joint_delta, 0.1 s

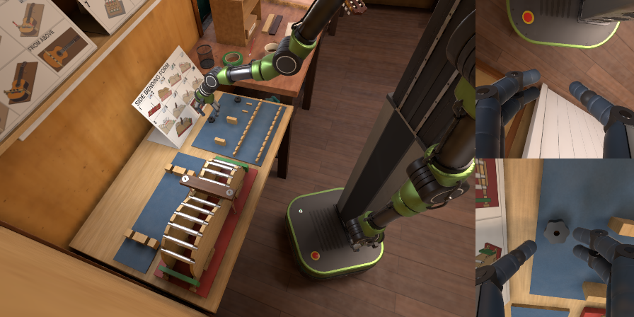R joints 30 20 50 15 -32 157, 559 -482 868, 0 0 -100, -95 30 0, 42, tips 0 -30 146, 12 29 147, -12 29 147. L joints -3 -17 40 2 -63 1, 35 220 661, 0 0 -100, -100 0 0, 34, tips 0 26 146, 12 -25 147, -12 -25 147. Torso joints 841. Base. Camera 483 480 1846, -1 -56 -83, -98 17 -10

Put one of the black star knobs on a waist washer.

R502521438531539469499t500500500i500500501m500500500 L499500500501500500501t500500500i500500500m500500500 B500500500
